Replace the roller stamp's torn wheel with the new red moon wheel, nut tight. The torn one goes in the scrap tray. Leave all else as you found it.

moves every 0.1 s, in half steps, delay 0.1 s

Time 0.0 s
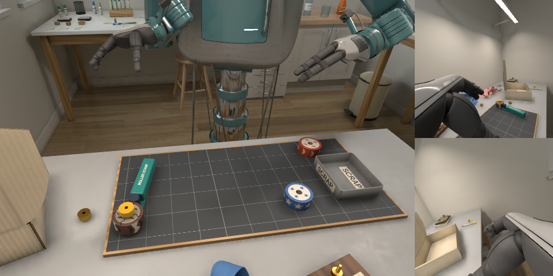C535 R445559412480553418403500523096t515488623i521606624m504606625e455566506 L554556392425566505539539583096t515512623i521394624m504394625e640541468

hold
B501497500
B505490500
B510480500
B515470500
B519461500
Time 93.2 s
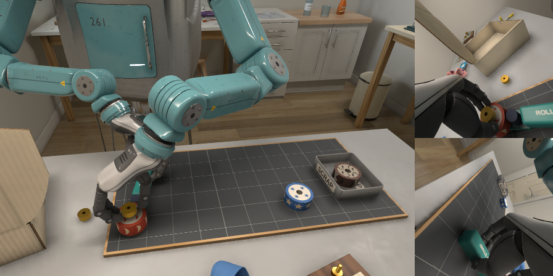C535 R468604364499590456600498494021t513528624i521564625m503565624e375555403 L466597333501600501581499558031t516476624i523431625m506430625e532560399

L499502498500378500500
L499502496500378500500
L501502496501376498500i500499500
L501504498501376498500t499496500i500505500m500505500e388510485
L498502499501378496500i500509500
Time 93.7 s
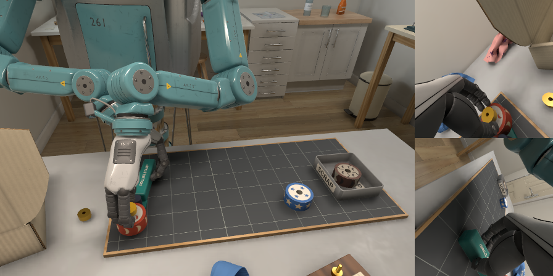C535 R468604364499590456600498494021t513528624i521564625m503565624e375555403 L466597333499600501485499599031t516476624i523430625m506430625e514571404

L498502501501408496500
L498502501501456496500t500502500i500504500m500505500
Lt501496499m500502499
Lt502486496i499505498m500506497
Lt503476493i499509497m499509496
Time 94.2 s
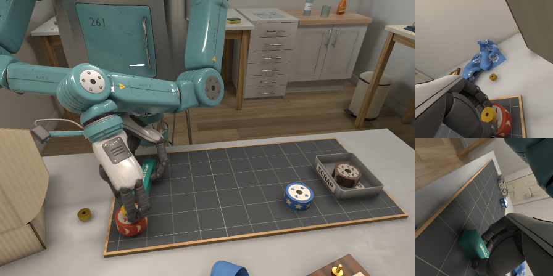C535 R468604364499590456600498494021t513528624i521564625m503565624e375555403 L466597333500600500428500570023t514475624i524437625m506436625e497570401

Lt502480494
L501502498502512501500t501484496i499508498m500507498
L501502496501554502500
L501502496499598502500e600508515
L501502498500618500500t502483495m500507497
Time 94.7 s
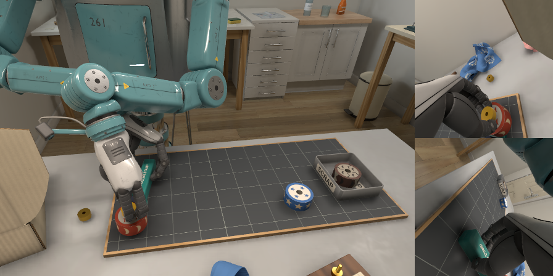C535 R468604364499590456600498494021t513528624i521564625m503565624e375555403 L466597333500600501441499581020t515472624i524437625m506437625e501571402

L501502498500622500500t502480494i498509497m499508497
L501502498501624502500t502477493i498510496m499509496
L500502500501624502500t502476492i498511496m499510496
L501502498501620502500t502475492i498513496m500512496
L501502498501618502500t502476492
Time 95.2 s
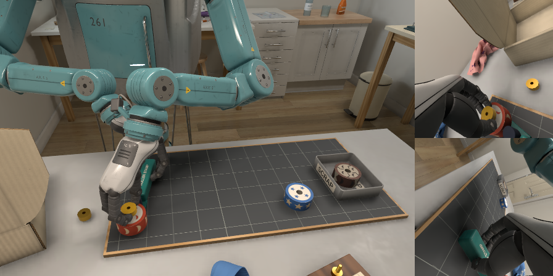C535 R468604364499590456600498494021t513528624i521564625m503565624e375555403 L466597333501600501545499589019t515471624i523437625m506437624e528565402

L501502498501616502500
L501502498501616502500
L501502498501620502500
L500502500499622502500t501480494i499511496m500509496
L500502500499616502500t500492498i500504499m500503499
